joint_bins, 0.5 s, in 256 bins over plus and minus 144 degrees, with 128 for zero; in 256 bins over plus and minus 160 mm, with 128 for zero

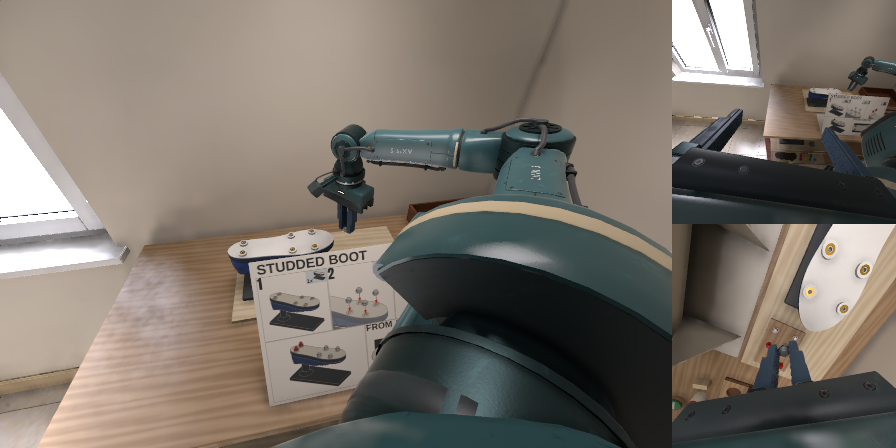R joints 82 90 -90 100 -91 82 -75, 366 -509 219, 1 0 -100, 100 -10 0, 15. L joints 5 77 68 124 -52 91 -2, 267 311 600, 64 -62 -45, -74 -66 -13, 110. Torso joints 492. Base. Head -54 38. Camera 80 -70 633, 46 -64 -62, -81 -59 0

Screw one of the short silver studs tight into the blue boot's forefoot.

133 118 124 125 128 128 99 0 128 128 128 128 128 128 128 255 128 128 128 128 128 128
